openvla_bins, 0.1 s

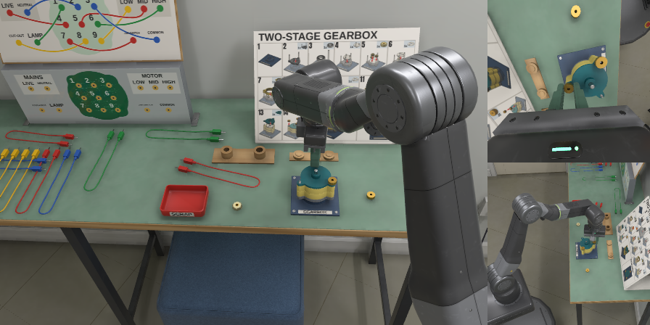R 173 -10 1070, 8 69 71, -21 71 -67, 18. Base. Camera 861, -8 -70 -71

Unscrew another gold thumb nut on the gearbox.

128 128 128 124 96 95 1 128 128 128
